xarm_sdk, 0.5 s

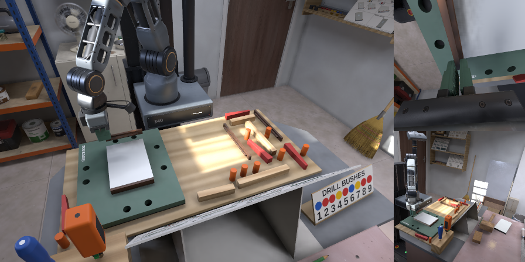R 309 -248 947, 1 1 -100, 100 0 1, 7. Base. Camera 932 -168 1420, -72 28 -63, 35 94 1
arm.set_servo_cartesian([309.0, -248.4, 946.6, 179.6, -0.4, 90.2])
arm.set_gripper_position(63)
base.move(0.0, 0.0, 0.0)

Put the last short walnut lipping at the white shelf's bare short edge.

arm.set_servo_cartesian([294.1, -252.5, 929.5, 180.1, -0.3, 90.0])
arm.set_gripper_position(38)
